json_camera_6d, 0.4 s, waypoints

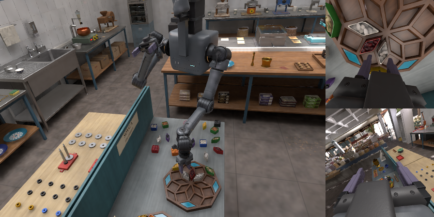R -111 -300 1139, -34 60 -72, -87 9 48, 94. L 139 381 1346, 8 83 55, -86 33 -38, 45. Base. Camera 1143, -8 -83 -55
{"right": {"position": [-0.111, -0.300, 1.139], "rotation": [-0.351, -0.793, -0.498, -0.873, 0.085, 0.480], "gripper": 0.094}, "left": {"position": [0.139, 0.381, 1.346], "rotation": [0.503, 0.439, -0.745, -0.861, 0.334, -0.384], "gripper": 0.045}, "base": [0.000, 0.000, 0.000]}

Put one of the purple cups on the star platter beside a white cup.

{"right": {"position": [-0.110, -0.301, 1.139], "rotation": [-0.352, -0.792, -0.498, -0.873, 0.085, 0.480], "gripper": 0.094}, "left": {"position": [0.180, 0.302, 1.459], "rotation": [0.179, 0.527, -0.830, -0.980, 0.169, -0.105], "gripper": 0.045}, "base": [0.000, 0.000, 0.000]}
